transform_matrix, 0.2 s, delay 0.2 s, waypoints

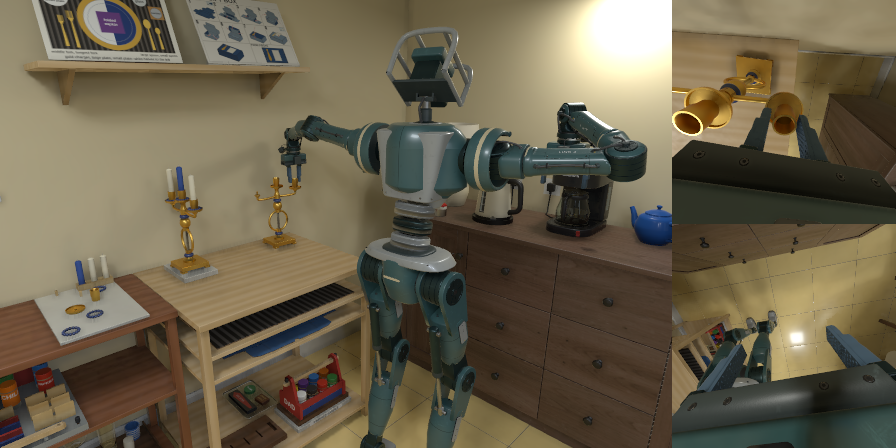R 299 -335 409, 0 0 -100, 0 -100 0, 110. L 167 807 294, 0 0 -100, 97 -23 0, 35. Base. Camera -1181 -810 696, 68 68 -28, 70 -71 -2
right matrix: 1.000 0.001 0.001 0.299 0.001 -1.000 0.004 -0.335 0.001 -0.004 -1.000 0.409; gripper: 0.110
left matrix: 0.227 0.974 0.003 0.167 0.974 -0.227 0.001 0.807 0.002 0.002 -1.000 0.294; gripper: 0.035
base: 0.000 0.000 0.000

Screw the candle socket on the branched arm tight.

right matrix: 1.000 -0.001 -0.001 0.300 -0.001 -1.000 0.000 -0.335 -0.001 0.000 -1.000 0.409
left matrix: -0.621 0.784 0.003 0.166 0.784 0.621 -0.004 0.807 -0.004 0.000 -1.000 0.294
base: -0.001 0.000 0.000
